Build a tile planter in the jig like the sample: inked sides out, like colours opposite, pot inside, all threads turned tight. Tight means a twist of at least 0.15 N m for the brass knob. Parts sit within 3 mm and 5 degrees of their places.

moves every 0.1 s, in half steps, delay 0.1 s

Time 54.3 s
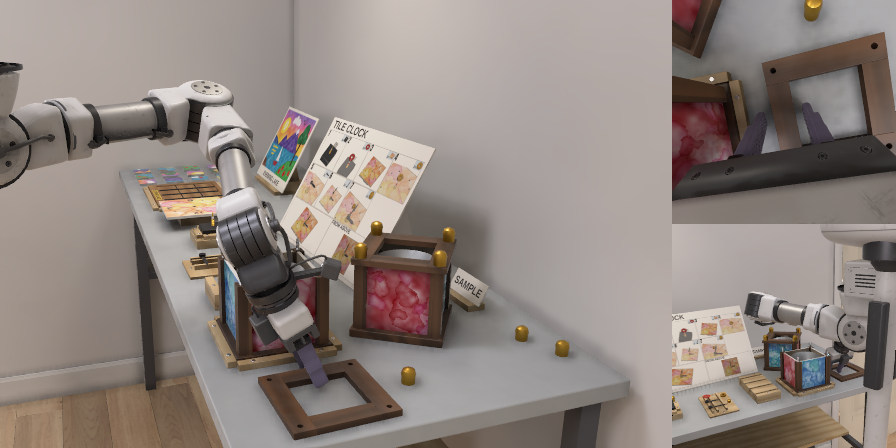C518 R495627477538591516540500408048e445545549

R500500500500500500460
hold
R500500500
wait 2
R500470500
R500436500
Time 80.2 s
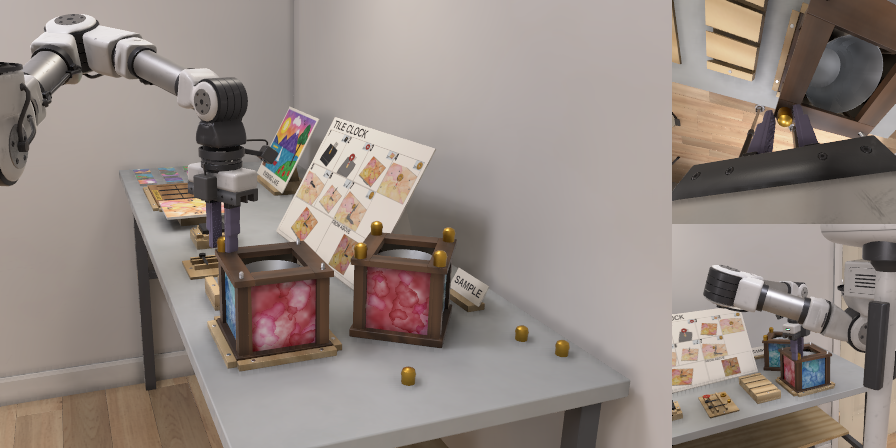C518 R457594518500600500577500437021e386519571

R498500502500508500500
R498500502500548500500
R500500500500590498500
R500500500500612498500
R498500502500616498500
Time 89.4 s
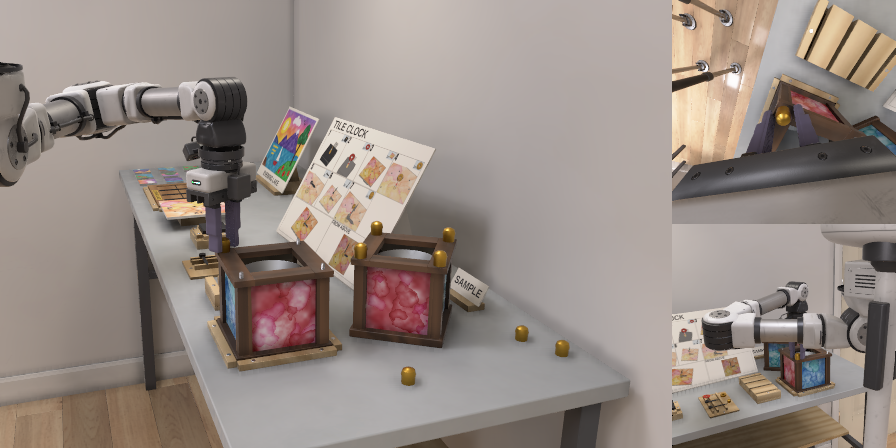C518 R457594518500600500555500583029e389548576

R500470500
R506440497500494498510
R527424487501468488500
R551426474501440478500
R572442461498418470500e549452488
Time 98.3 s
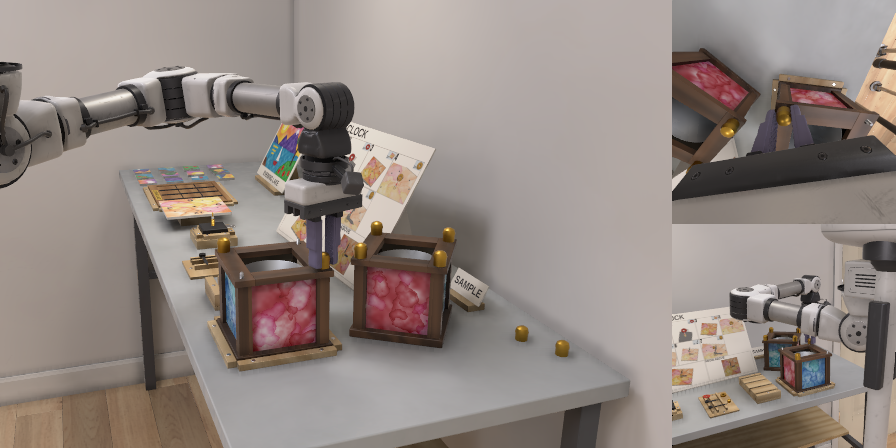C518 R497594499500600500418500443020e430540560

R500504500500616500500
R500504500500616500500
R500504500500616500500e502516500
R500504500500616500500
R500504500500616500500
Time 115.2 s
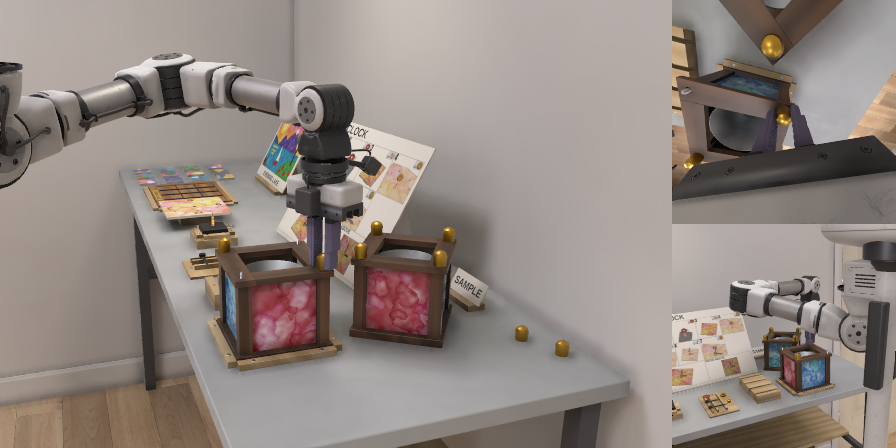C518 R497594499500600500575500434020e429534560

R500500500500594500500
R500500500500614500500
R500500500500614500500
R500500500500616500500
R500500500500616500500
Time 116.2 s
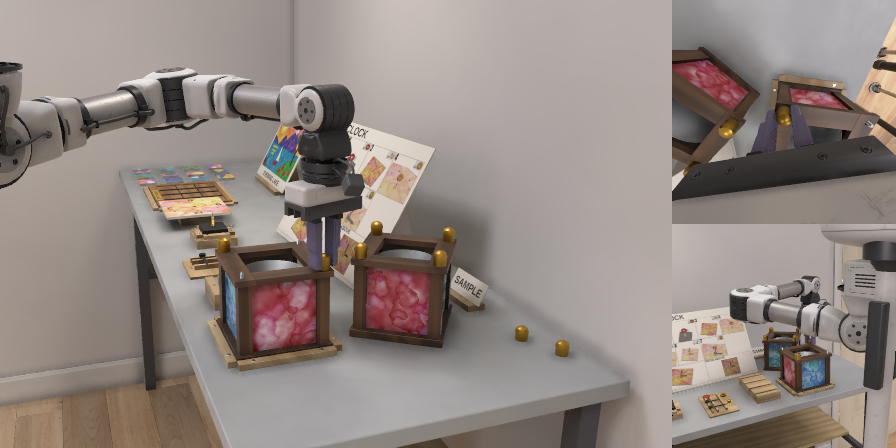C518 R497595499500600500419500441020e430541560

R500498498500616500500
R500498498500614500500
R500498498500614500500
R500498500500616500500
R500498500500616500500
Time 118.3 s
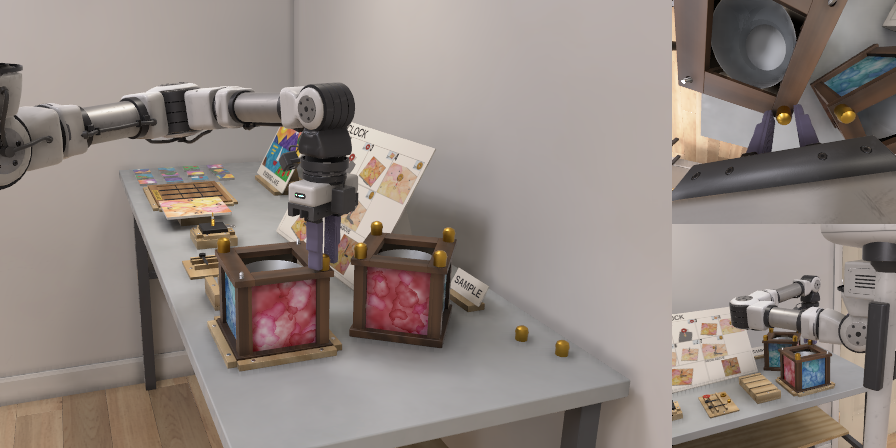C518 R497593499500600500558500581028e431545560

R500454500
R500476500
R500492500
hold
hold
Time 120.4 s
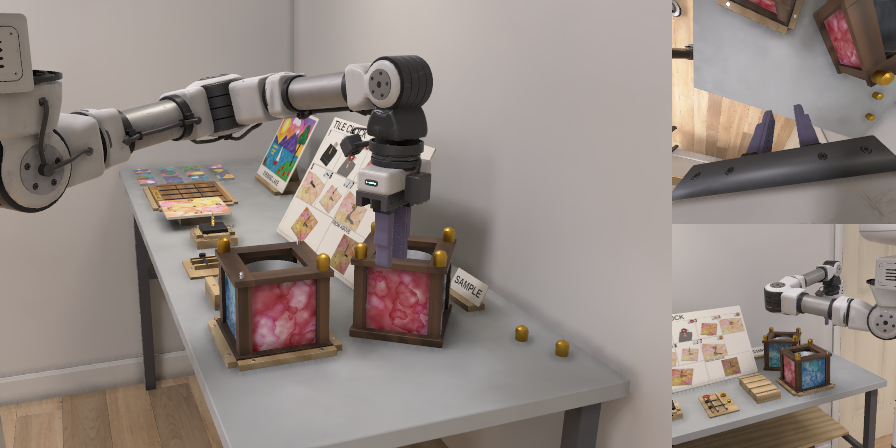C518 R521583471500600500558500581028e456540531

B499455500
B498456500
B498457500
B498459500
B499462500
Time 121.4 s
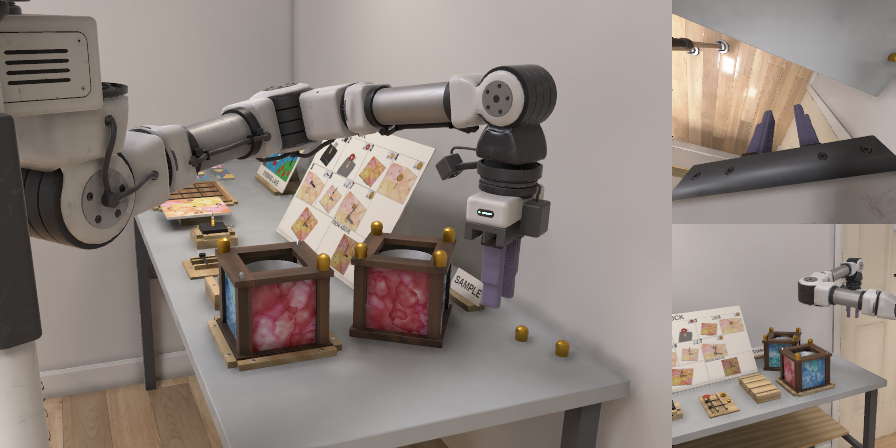C518 R549583440500600500558500581028e484540500

B499484500
B500488500
B500492500
hold
hold
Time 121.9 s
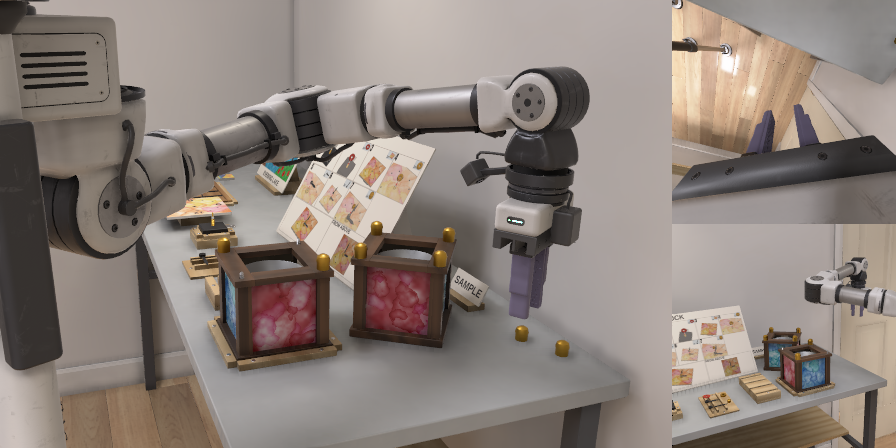C518 R555583434500600500558500581028e489540494

hold
hold
hold
R509506525501484494510
R519512554503468490500
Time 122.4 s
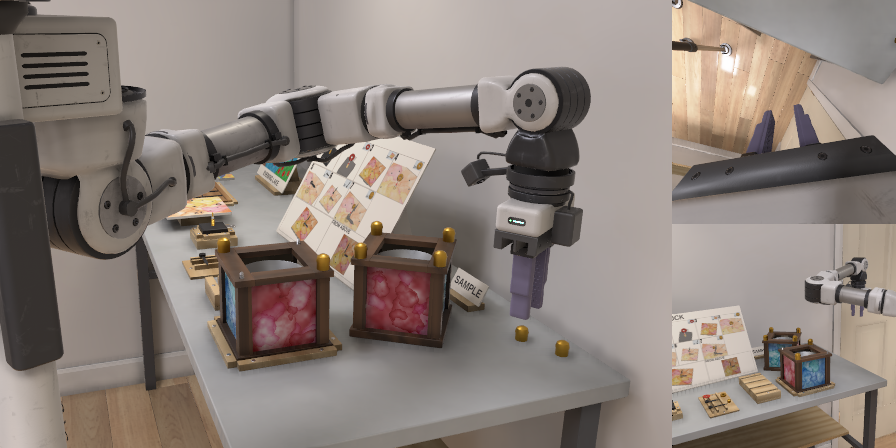C518 R555583434500600500558500581028e489540494

R526520580504454485500
R531526589502446484500
R531530595500442486500
R531532595499442488500
R529534593497442488500
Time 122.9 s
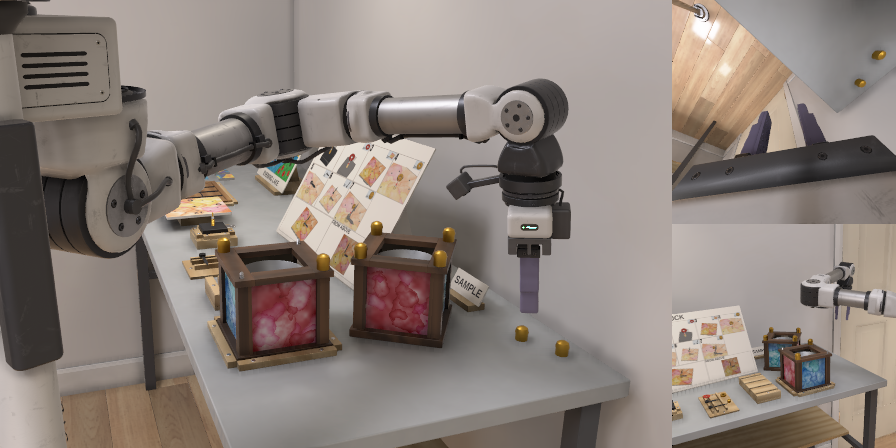C518 R561588453511599504520494598038e480542500

R527536593495442491500
R527538593493444495500e485532510
R527542591492446497500
R527544589492446499500
R525546588492446501500
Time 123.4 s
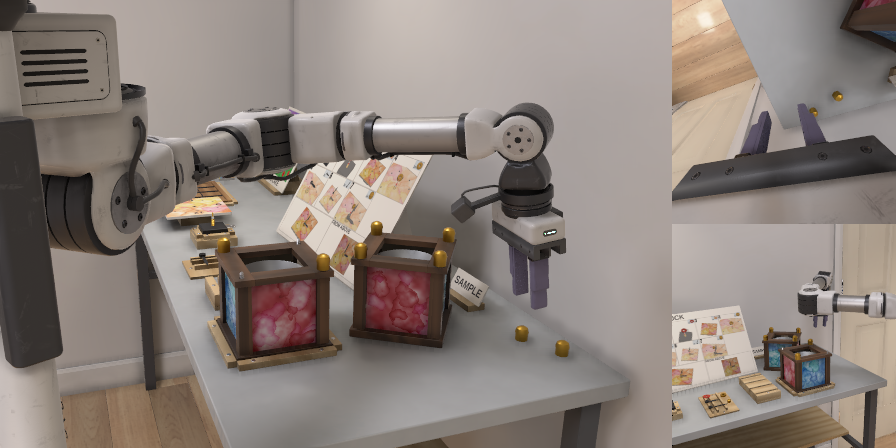C518 R568598478514599505468499595038e475549502

R524548586493446505500
R524550586491448507500
R524550582491450509500
R521548576493452511500
R518540562495460511500
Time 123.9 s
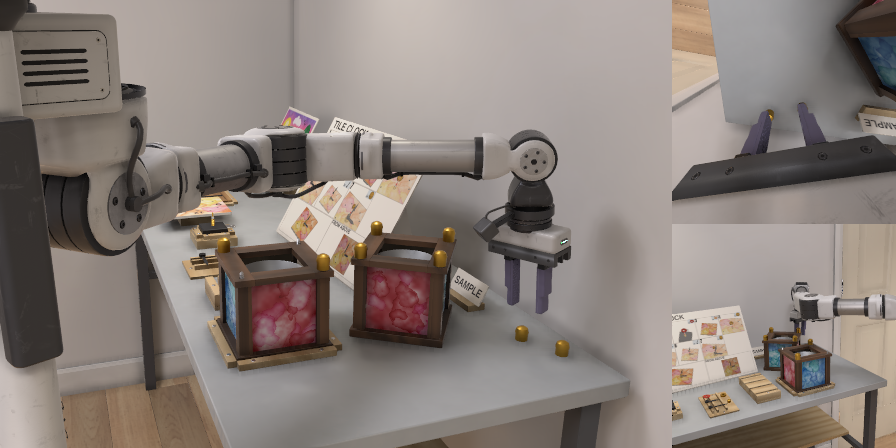C518 R574611501507600502428503569038e480555499

R514530547497470508500
R507516523498484504500
R503504508
hold
hold
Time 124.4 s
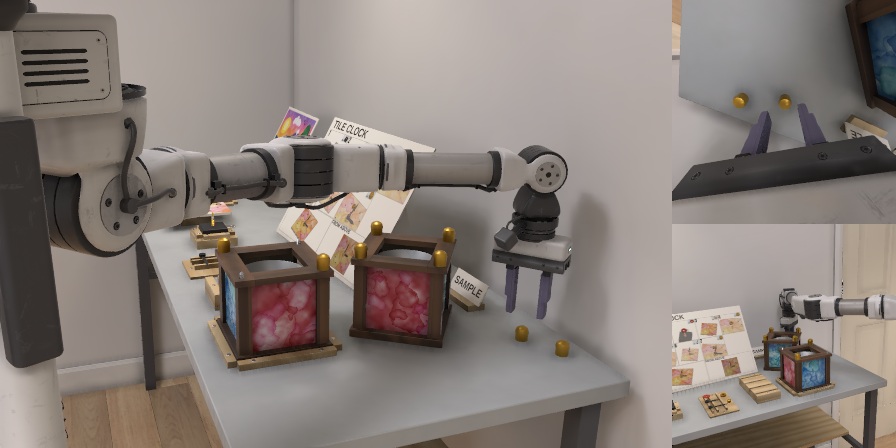C518 R577618511500600499414500550038e488557494

R498522496
R494544497
R494552497
R498540498500500500462
R500524500
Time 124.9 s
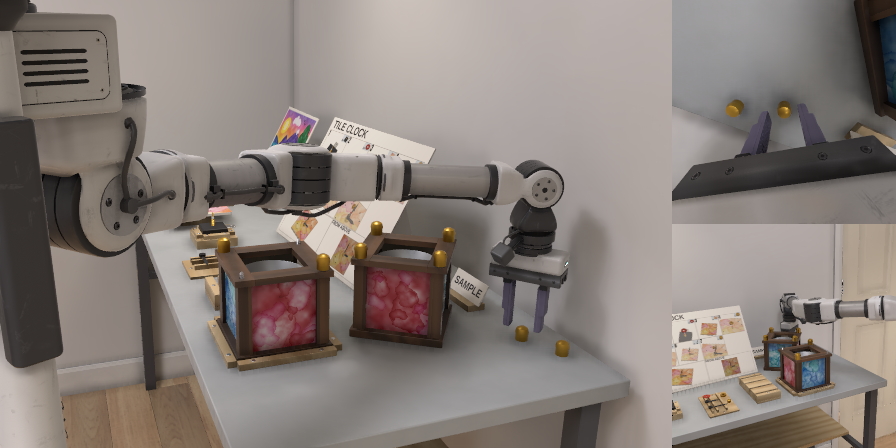C518 R576625510500600500414500551038e487560495

R500510500
hold
hold
hold
hold
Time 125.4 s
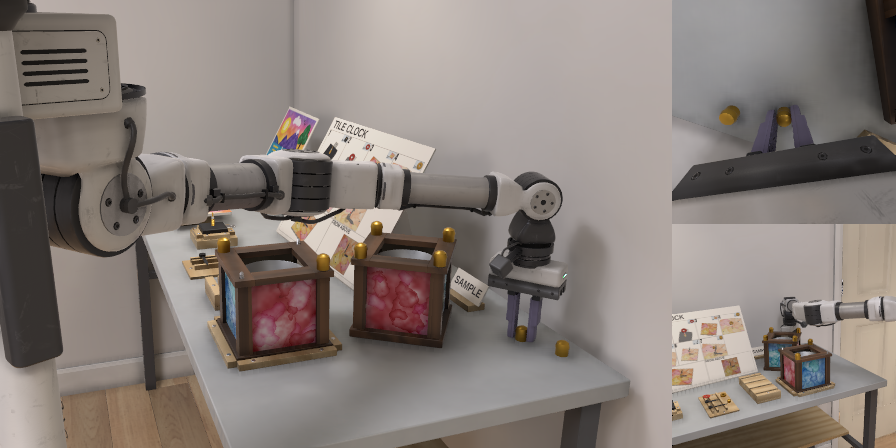C518 R576628510500600500414500551020e487562494

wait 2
R500470500
R500438500502498500500
R492410503504486498500
R481402506505468491500e465464528
R467400510506442485500
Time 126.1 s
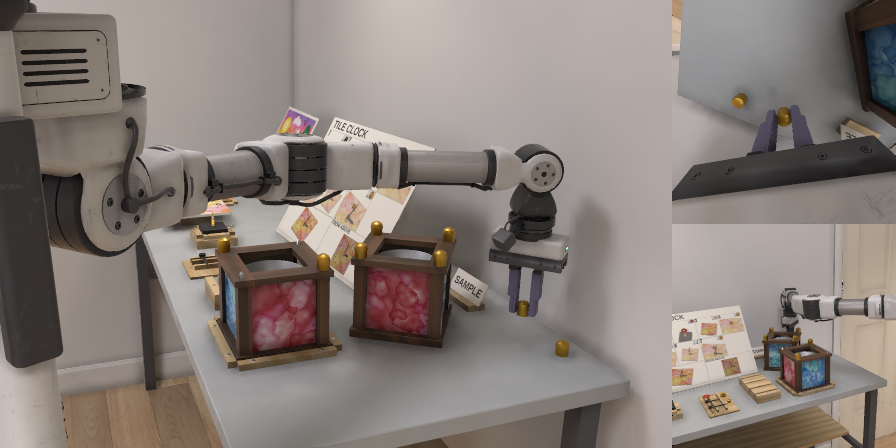C518 R575615511502600502410500545020e486556496

R455402513508422479500
R449404514507410473500
R447408514502406469500
R446418517496404470500e422486525
R444430517492402471500e428490519
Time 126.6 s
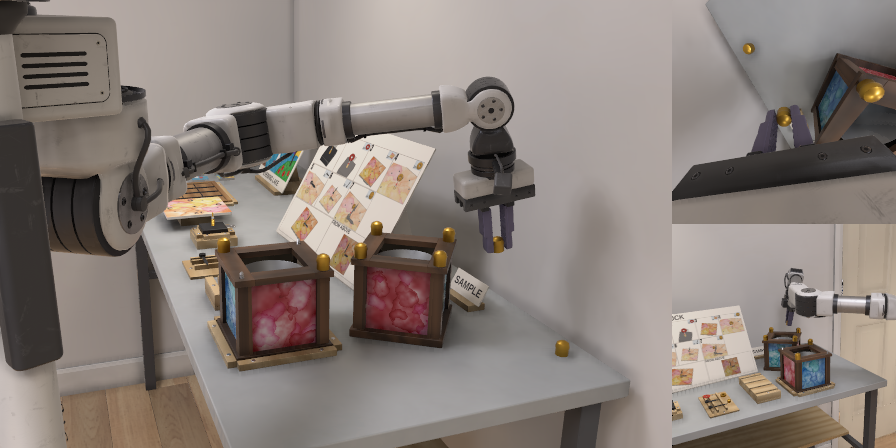C518 R563589514518597515406522473020e465548506

R441446515488400471500e429494515
R439458515485400472500e439506511
R439464515483400472500
R439474513481400474500
R437486514479402474500
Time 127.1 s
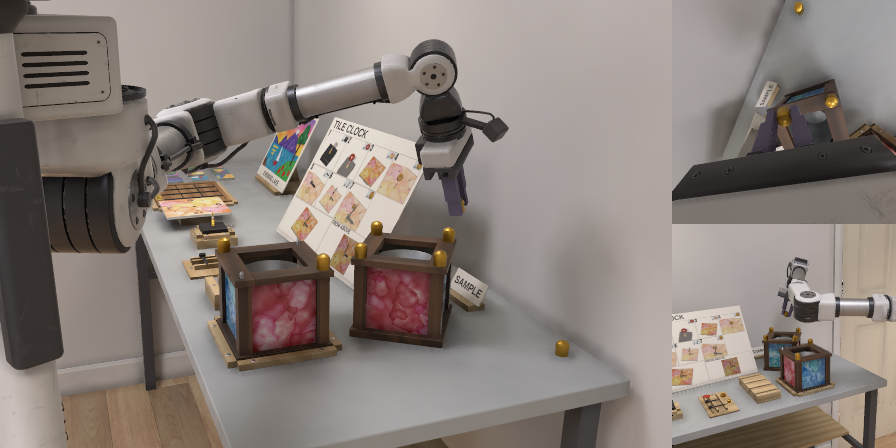C518 R547576518526594524471531410020e447547510

R437488516477402475500
R435492516477402475500e450530500
R437496514477400475500e447516498
R437502514475400477500e445498498
R435504514475402477500e439484495
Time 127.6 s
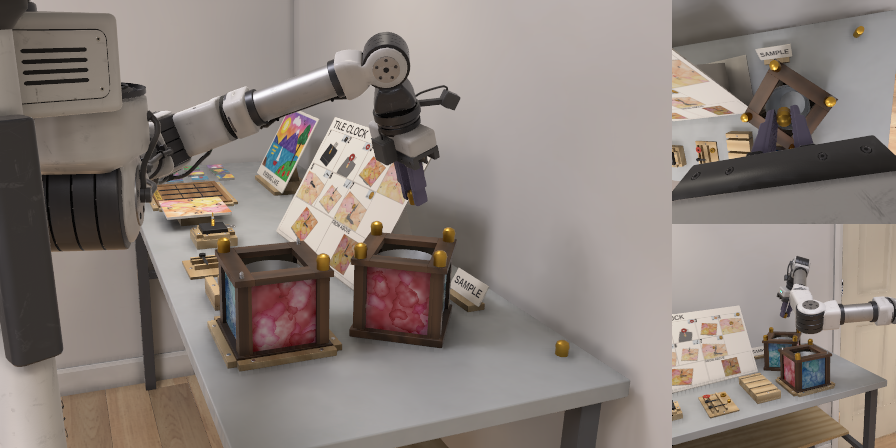C518 R530574522525593528559508420020e433553510

R435508512473402479500e439486493
R437508512473400479500e443488493
R435516510472400481500e449488492
R435516510472400483500e448496490
R435518512472400487500e454490489
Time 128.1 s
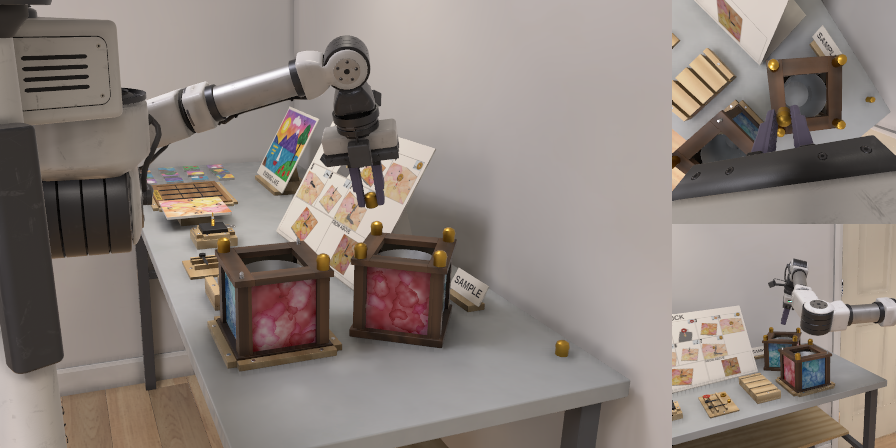C518 R513577525519595524598481497020e418550508

R435524510471400489500
R435524510471398493500
R434528508471398497500
R436528508474400503500
R438530507475406507500
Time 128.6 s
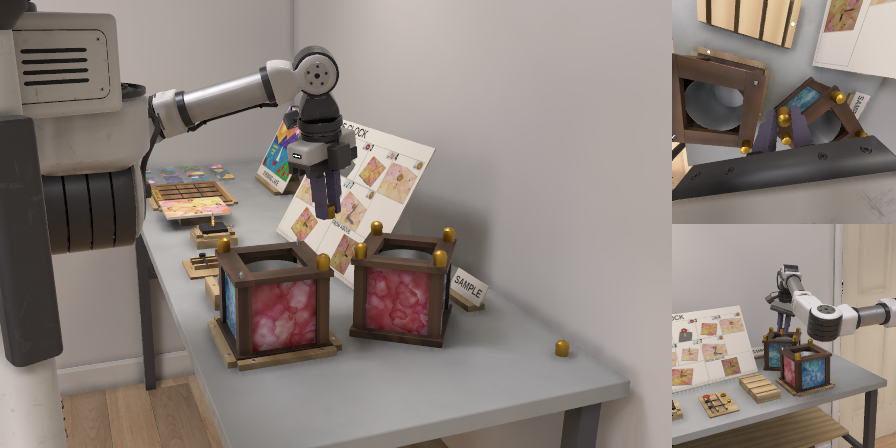C518 R496583527508599512559486580020e407551505

R450526506481422508500
R462520505485440508500
R480510502493468505500
R492504501
R500500500500498500500
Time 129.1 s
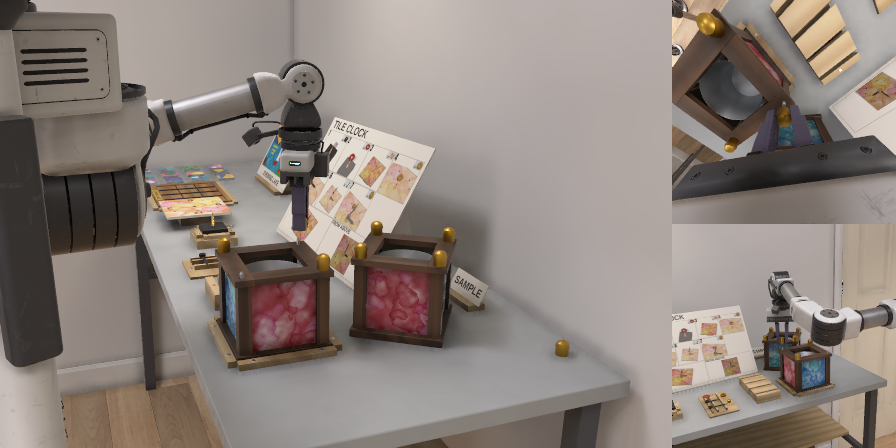C518 R486588528500600500510500600020e403554503

hold
Re481400490
R500500500
hold
hold
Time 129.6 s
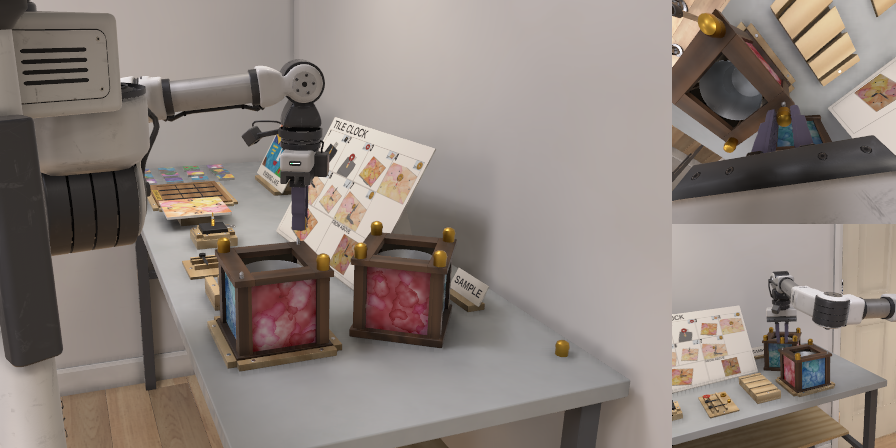C518 R486588528500600500509500600020e401541502

hold
hold
R496510500
R494522501
R496524500
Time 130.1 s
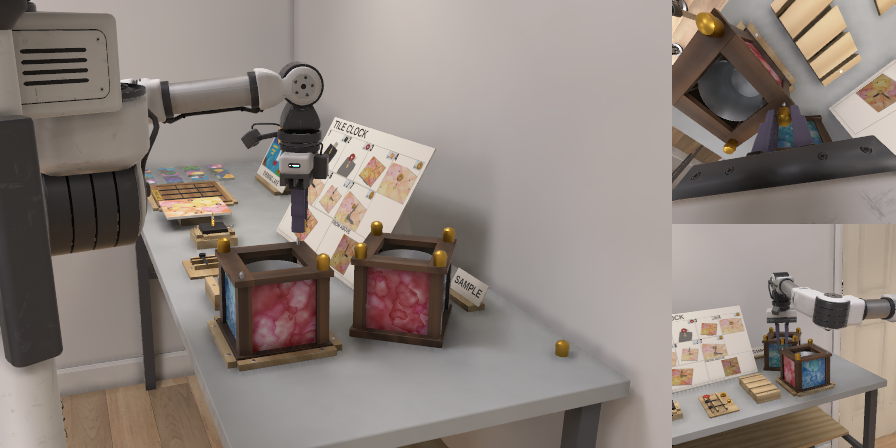C518 R486590528500600500509500600020e400541502

R498518500
R500516500
R500516500
hold
hold
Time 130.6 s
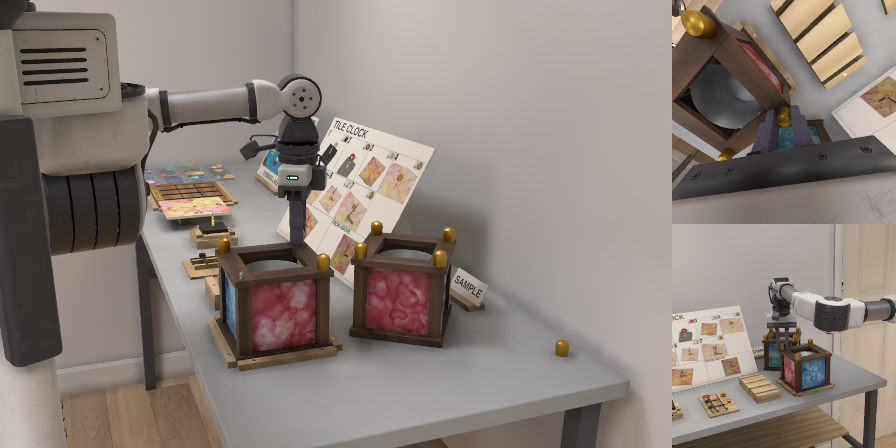C518 R485594529500600500509500600020e399544502

R502506500500546500500
R502506500500592500500
R502506500500614500500
R502506500500616500500e498518500
R502506500498616500500
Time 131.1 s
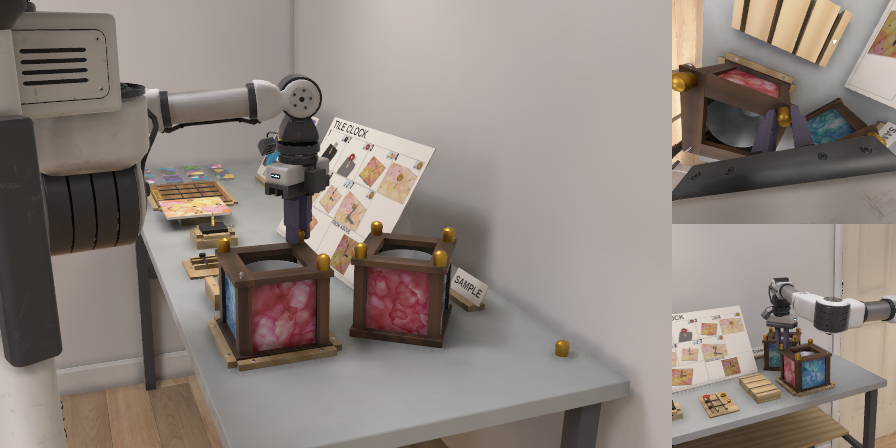C518 R485594529500600501566500575020e400544502

R502506500498616500500
R500506500498616500500
R500506500500616500500
R500506498500614500500
R500506498498614500500e500510500
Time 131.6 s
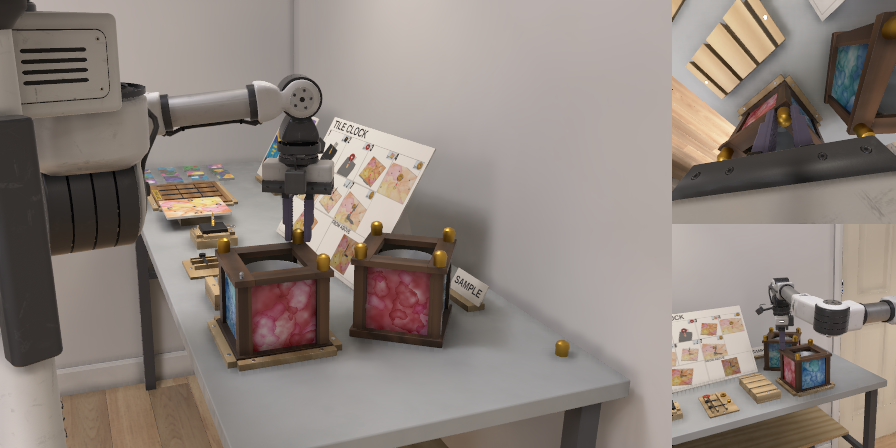C518 R485594529500600501598500482020e400546502

R500506498498616500500
R500506498498616500500
R500506500498616500500
R500506500498616500500
R500506500498616500500
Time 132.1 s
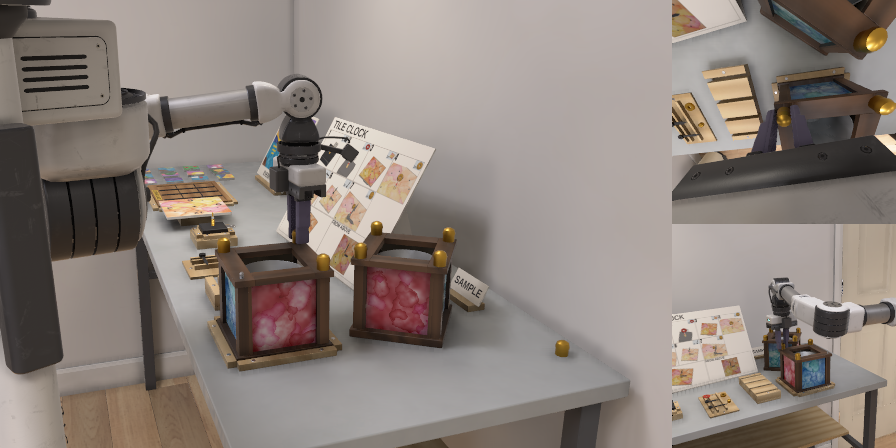C518 R485594529500600501535500406020e400547502

R500506500498616500500
R500506500500614500500
R500506500500614500500e500512502
R498506500498616500500
R500506500498616500500
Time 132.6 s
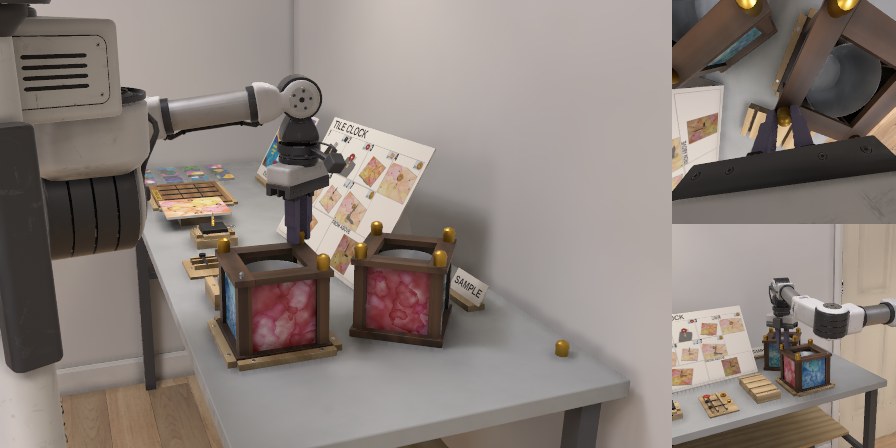C518 R485594528500600500438500422020e400548502

R500506502500616500500
R500506502500616500500
R500504502500616500500
R500504502500614500500
R500504502500614500500e500510500
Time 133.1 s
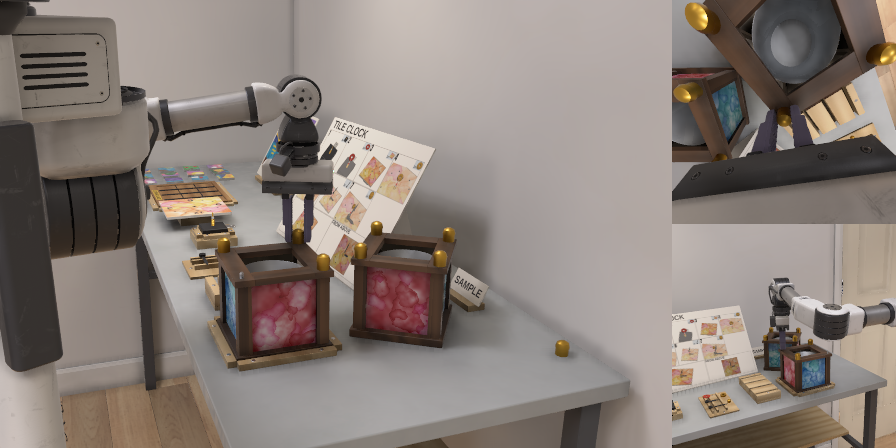C518 R485594528500600500401500514020e400549502

R500504502500616500500
R500504502500616500500
R502504502500608500510
R502504502500570500508
hold
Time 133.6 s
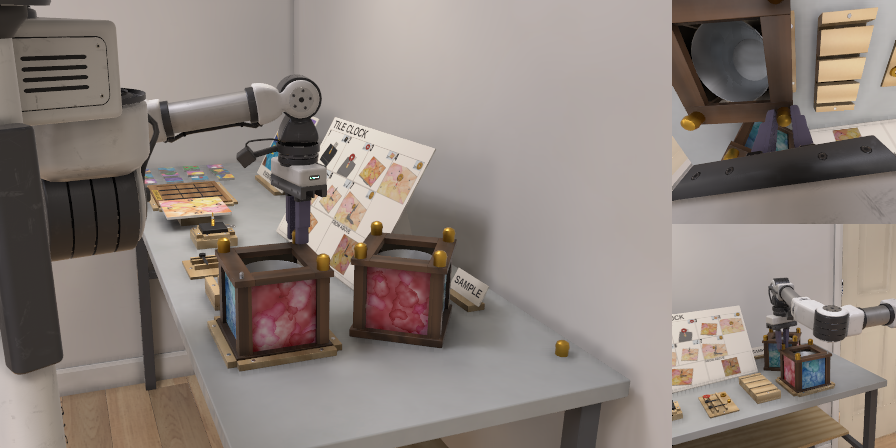C518 R485594528500600500456500590020e400550502

hold
R500502500500494500500
R498500500500454500500
R500500500500410500500
R500500500500388500500
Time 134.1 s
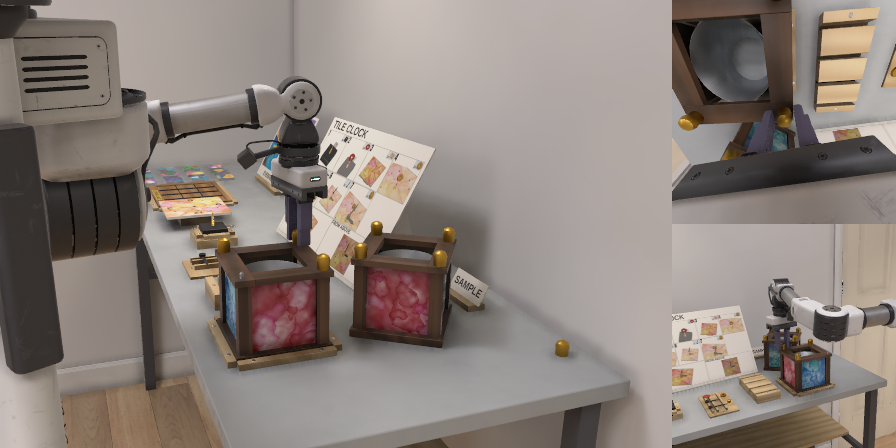C518 R485595529500600500442500581028e400550502

R500500500500386500500
R500500500500386500500
R500500500500384500500e500506502
R500500500500384500500
R500500500500384500500
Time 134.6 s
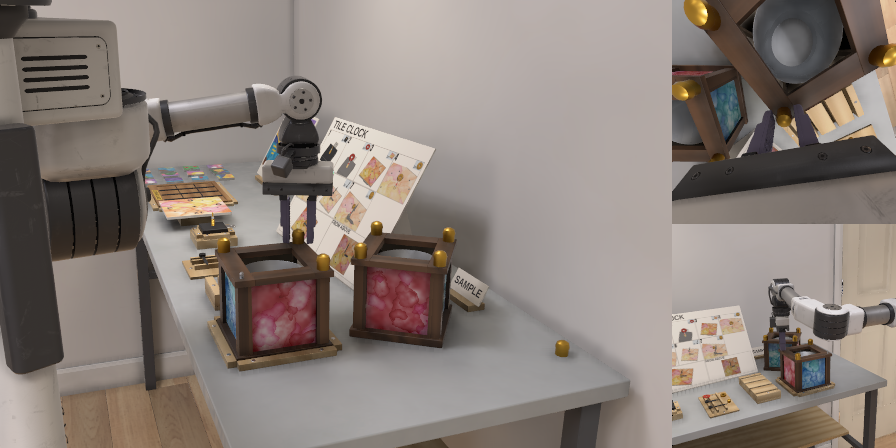C518 R485595529500600500400500491028e400549502

R500500500500384500500e500498502
R500500500500384500500
R500500500500384500500
R500500500500386500500e500500502
R500500500500386500500
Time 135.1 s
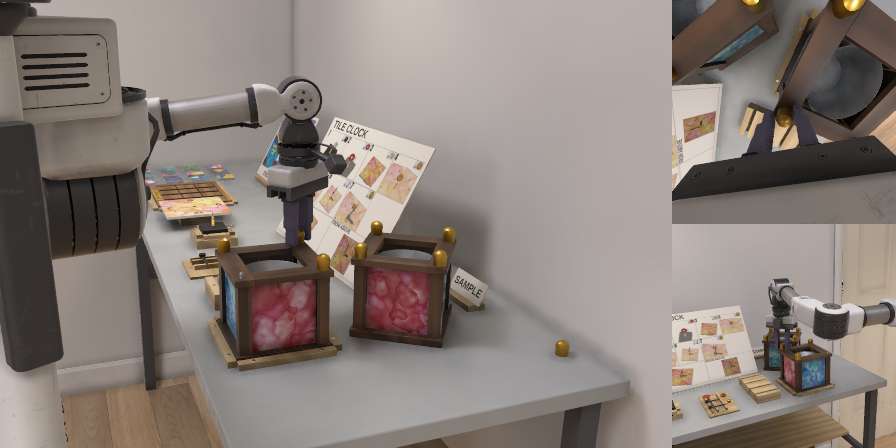C518 R485595529500600500458500409028e400549502

R500500500500384500500
R500500500500384500500
R500500500500384500500
R500500500500384500500e500500500
R500500500500384500500
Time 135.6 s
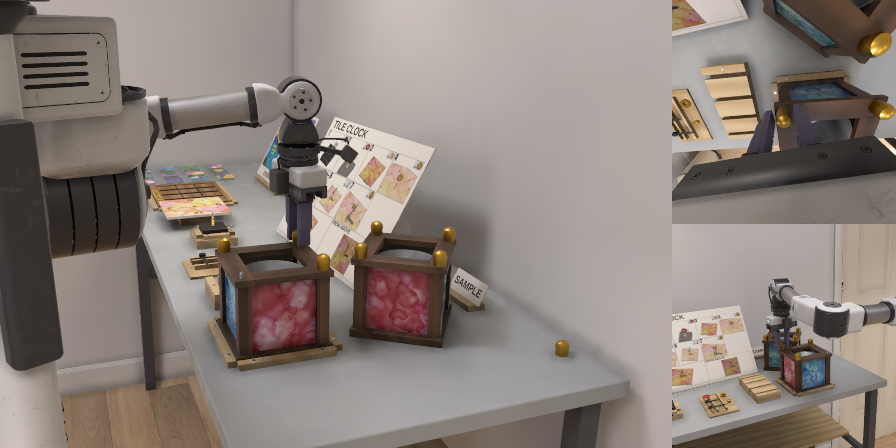C518 R485595529500600500558500418028e400548502

R500500500500384500500
R498500500500384502500
R500500500500386502500e500496500
R500500500500392500500
R500500500500430500500
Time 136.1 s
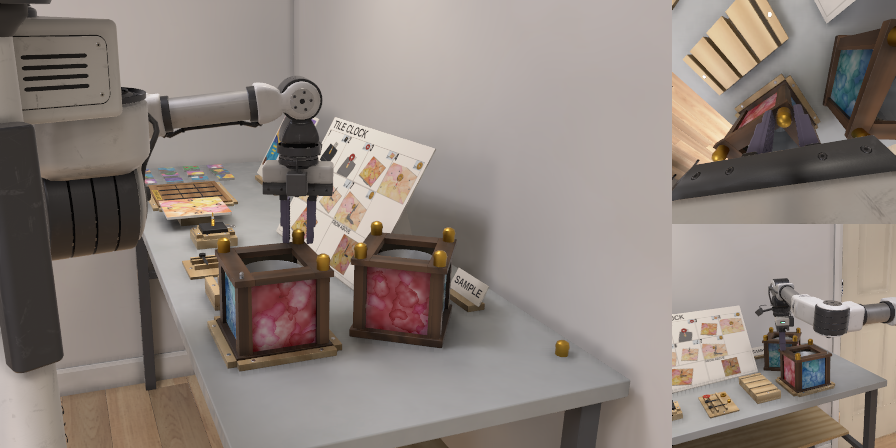C518 R485595529500600500600500508028e400546502

hold
hold
R500502500500500500472
hold
hold
hold
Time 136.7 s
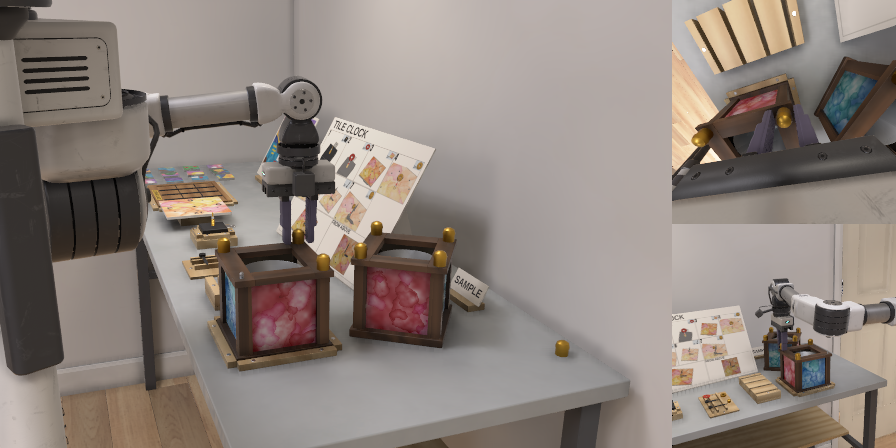C518 R485595529500600500596500529028e400546502

hold
hold
R500500500500508500500
R500500500500546500500
R500500500500590500500
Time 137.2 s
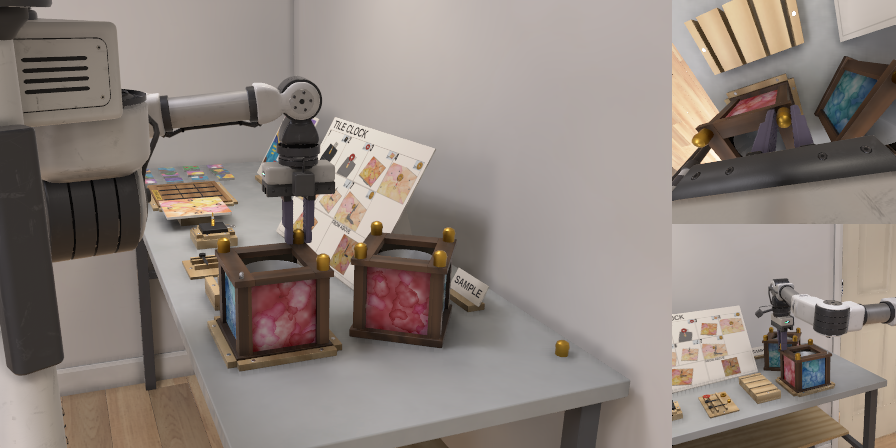C518 R485595529500600500596500527020e400546502

R500500500500612500500
R500500500500614500500
R500500500500614500500
R500500500500616500500
R500500500498616500500e502512502
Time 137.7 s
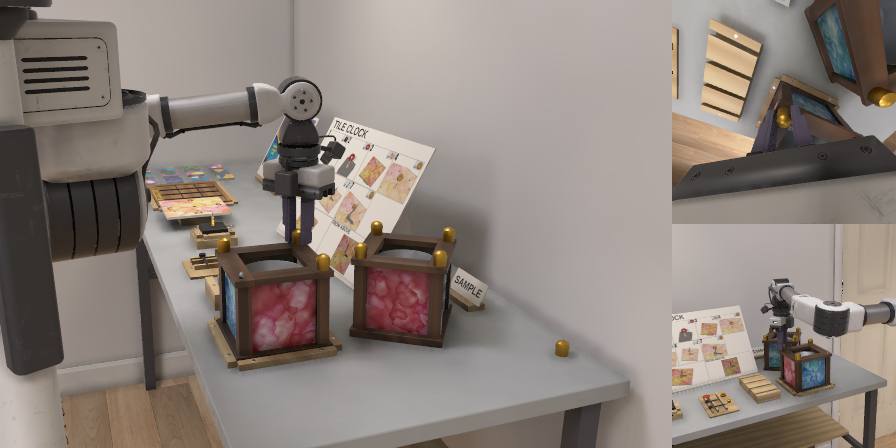C518 R485595529500600500580500439020e400547502

R500500500498616500500
R500500500500616500500
R500498500500616498500
R500498500498616498500
R500498500498616500500
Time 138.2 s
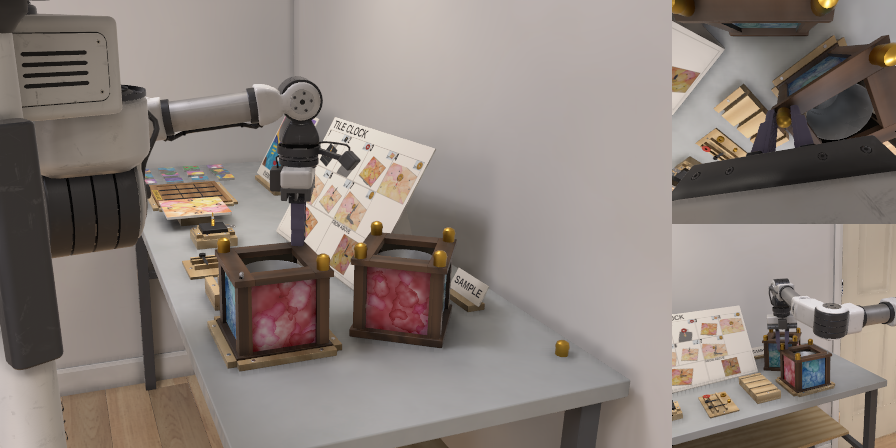C518 R485595529500600501487501401020e400548502

R500498500500616500500
R500498500500616500500e502506502
R500498500500614500500
R500498500500614500500
R500498500500616500500
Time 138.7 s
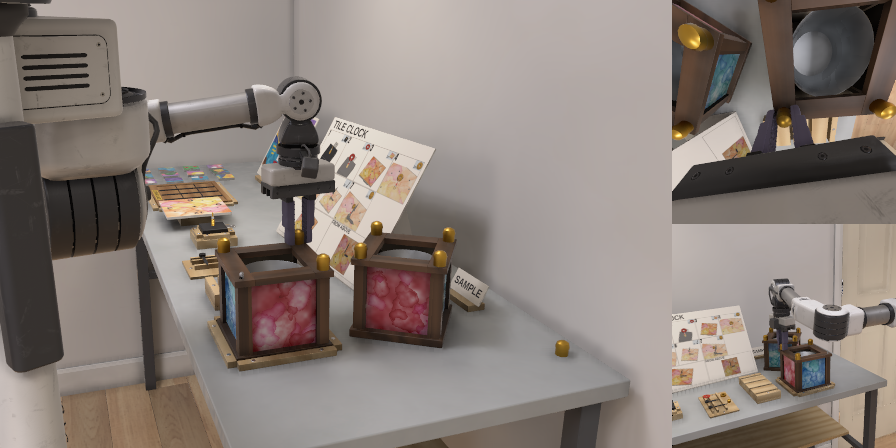C518 R485595528500600500408500462020e400550502

R500498500500616500500
R500498502500616500500
R500498502500616500500
R500498500500616500500e504506502
R500498500500608500510
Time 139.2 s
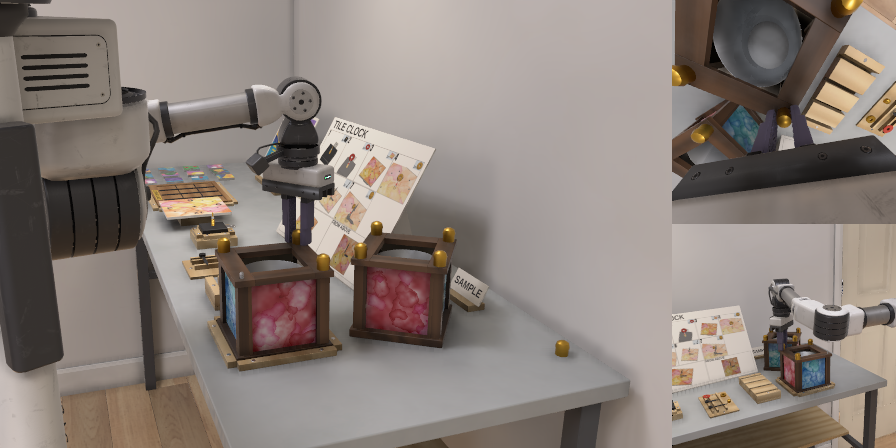C518 R485595529500600500421500561020e400550502

R502498500500570500508
hold
R502498500500504500500
hold
hold
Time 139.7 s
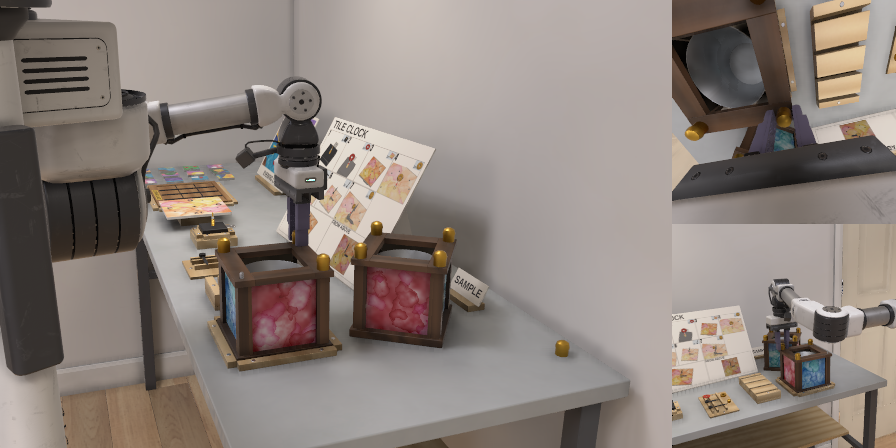C518 R485595529500600500461500592028e400551502

hold
hold
R498500500500454500500
R498500500500406500500
R500500500500386500500
R500500500500386500500
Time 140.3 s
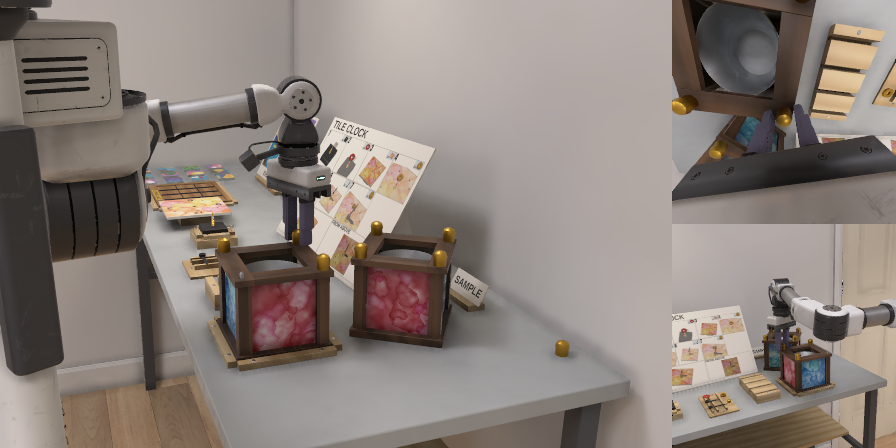C518 R485595529500600500426500568028e400550502

R500500500500384500500
R500500500500384500500e500506502
R500500500500384500500
R502502500500384500500
R500500500500384500500
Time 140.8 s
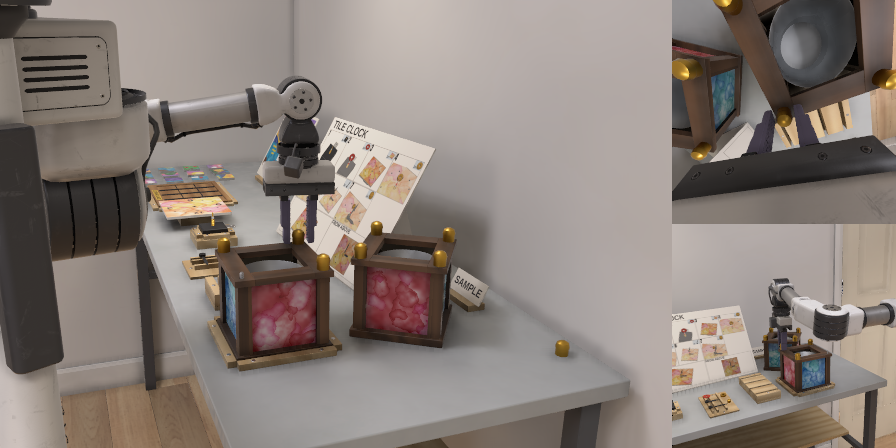C518 R485595529500600500404500470028e400550502

R500500500500384500500e498500500
R500500500500384500500
R500500500500386500500
R500500500500386500500
R500500500500384500500e500500500
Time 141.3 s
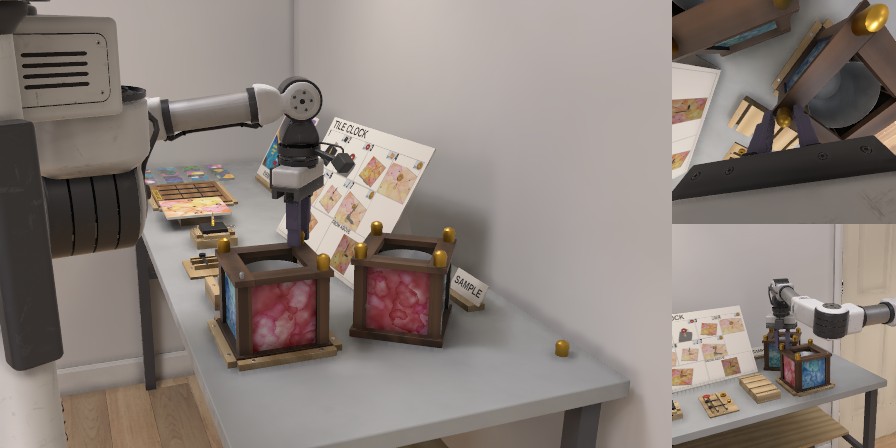C518 R485595529500600500478500403028e400548502

R500500500500384500500
R500500500500384500500
R500500500500384500500e500500500
R500500500500384500500
R500500500500386502500
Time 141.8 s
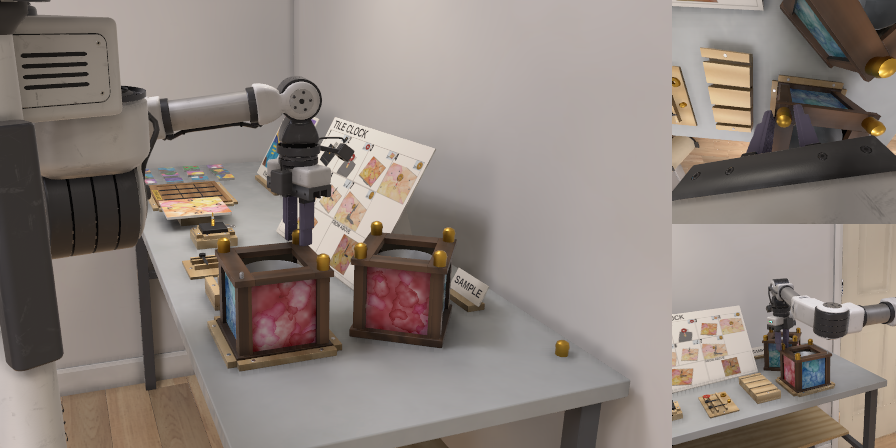C518 R485595529500600500573500432028e400548502

R500500500500386502500
R500500500502384500500
R500500500502392500500e496502498
R500500500500430500500
R500500500
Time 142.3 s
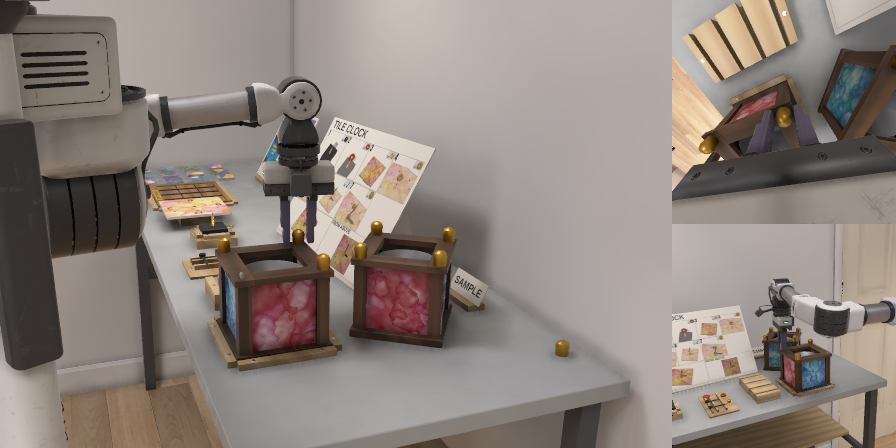C518 R485595529500600500597500524028e400547502

hold
R500500500500500500472
R500500500
hold
hold
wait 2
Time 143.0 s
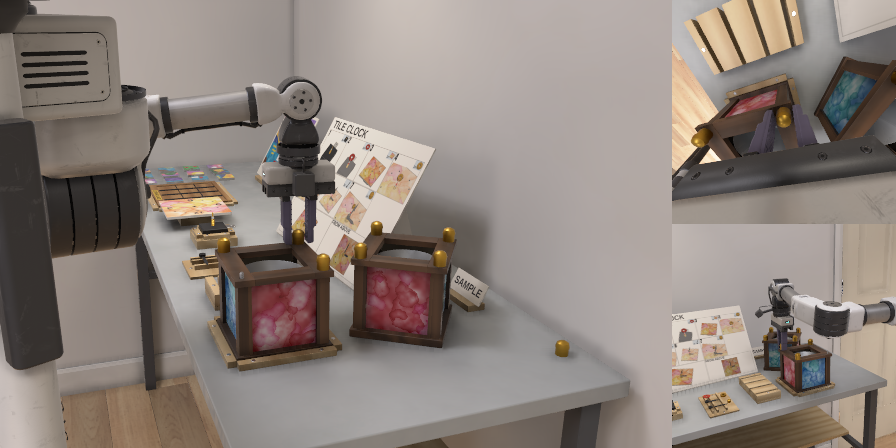C518 R485595529500600500596500529021e400547502

R500500500500508500500
R500500500500546500500
R500500500500588500500
R500500500500612500500
R500500500500616500500
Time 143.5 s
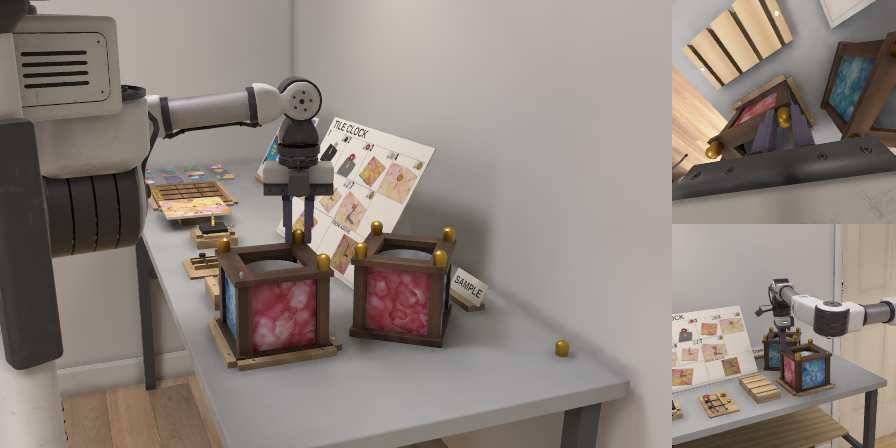C518 R485595529500600500600500497020e400547502

R500500500500616500500
R500500500500616500500
R500500500500616500500e502512502
R500500500500616500500
R500500500500614500500
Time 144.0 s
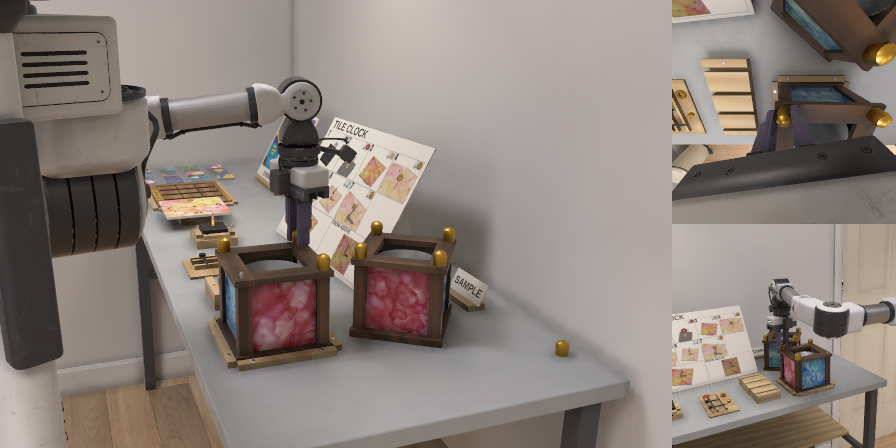C518 R485595529500600500548500412020e400548502

R500498500498614500500
R500498500498616500500
R500498500498616500500
R500498500500616500500
R500498500500616500500
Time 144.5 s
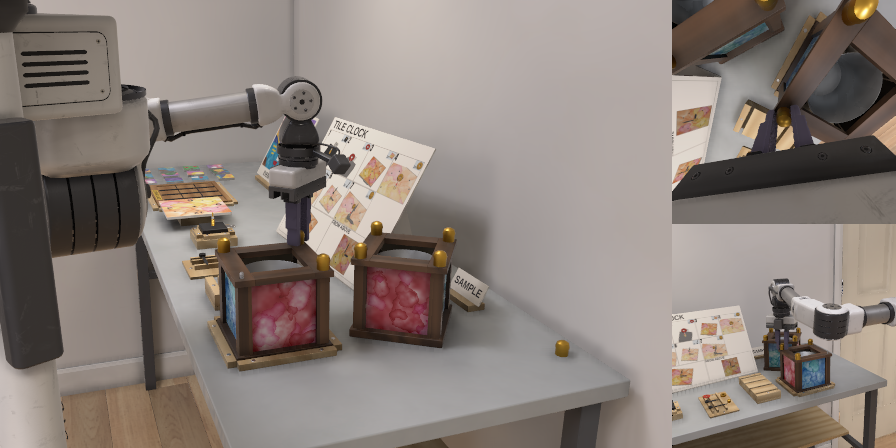C518 R485595529500600500448500415020e400549502

R500498500498616500500e502506502
R500498500498616500500
R500498500500616500500
R500498500500616500500
R500498500500616500500
